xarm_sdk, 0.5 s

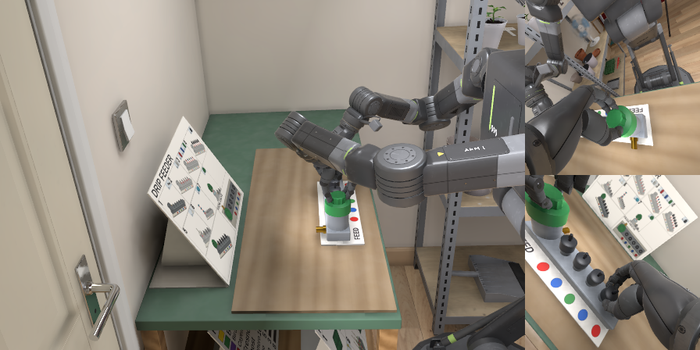R 427 -261 82, 0 0 -100, 96 29 0, 23, tips 16 27 124, 24 63 126, 7 65 125, -10 42 56, -22 42 51. L 436 -57 134, 0 -1 -100, 92 40 -1, 30, tips 15 -24 124, 24 -68 126, 6 -68 125, -10 -43 56, -22 -41 51. Base. Camera 566 1095 843, 4 -87 -49, -100 -1 -7
right.set_servo_cartesian([427.2, -260.7, 82.1, -179.9, -0.1, 107.0])
right.set_gripper_position(200)
right.move_thumb(15.8, 26.6, 124.1)
right.move_index(24.0, 63.5, 125.6)
right.move_middle(6.7, 64.9, 125.0)
right.move_ring(-10.2, 42.2, 56.2)
right.move_little(-21.8, 41.8, 50.7)
left.set_servo_cartesian([435.8, -57.5, 133.6, -179.7, 0.2, 113.7])
left.set_gripper_position(262)
left.move_thumb(15.5, -23.8, 124.0)
left.move_index(24.2, -68.4, 125.5)
left.move_middle(5.6, -68.4, 124.8)
left.move_ring(-10.0, -43.0, 55.5)
left.move_little(-21.8, -41.5, 50.7)
base.move(0.0, 0.0, 0.0)

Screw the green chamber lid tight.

right.set_servo_cartesian([427.2, -261.1, 82.7, -180.0, -0.1, 107.1])
right.set_gripper_position(67)
right.move_thumb(17.7, 53.6, 114.2)
right.move_index(21.3, 47.7, 119.9)
right.move_middle(6.0, 52.2, 119.4)
right.move_ring(-10.6, 42.5, 55.8)
right.move_little(-21.4, 41.8, 50.5)
left.set_servo_cartesian([436.2, -57.4, 132.5, -179.7, 0.0, 98.4])
left.set_gripper_position(130)
left.move_thumb(17.5, -49.9, 116.0)
left.move_index(22.0, -53.2, 121.3)
left.move_middle(5.3, -56.9, 120.8)
left.move_ring(-10.1, -43.3, 55.3)
left.move_little(-21.1, -40.6, 51.2)
base.move(0.0, 0.1, 0.0)
